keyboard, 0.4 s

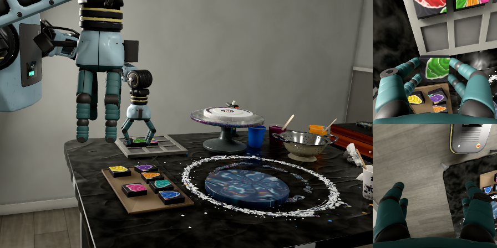R -122 132 547, 0 100 0, -14 0 99, 112, tips 19 -66 131, 19 66 131, -19 66 131, -19 -66 131. L -153 373 1296, 0 100 -1, 98 0 22, 51, tips 19 33 130, 19 -34 131, -19 -34 131, -19 34 131. Base. Camera 440, 1 23 97, 100 -6 0

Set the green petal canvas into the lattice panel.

L> a5 f14 w29 q6 x15
